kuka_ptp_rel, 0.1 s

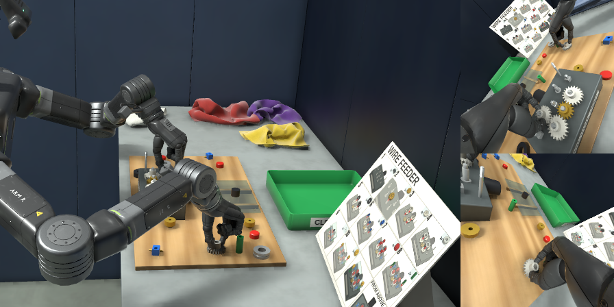R joints 77 50 -60 94 75 -65 2, 587 -219 35, 0 0 -100, 80 60 0, 7, tips 15 32 124, 15 64 125, 7 43 74, -10 40 66, -22 39 59. L joints 69 30 -47 116 52 -94 32, 500 72 87, 1 0 -100, -86 52 0, 9, tips 15 -29 124, 16 -62 126, 6 -44 65, -10 -43 57, -22 -42 52. Torso joints 181. Base. Camera 340 -1445 762, 19 91 -38, 98 -18 8

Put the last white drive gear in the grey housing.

R: GRIP(2.5)
R: SET_thumb({thumb_x 0.0, thumb_y -0.9, thumb_z -0.5})
L: GRIP(14.9)
L: SET_index({index_x -0.5, index_y -2.1, index_z 0.0})
L: SET_middle({middle_x 0.0, middle_y 1.0, middle_z 2.0})
L: SET_ring({ring_x 0.0, ring_y 1.5, ring_z 2.1})
L: SET_little({little_x 0.3, little_y 1.5, little_z 1.4})
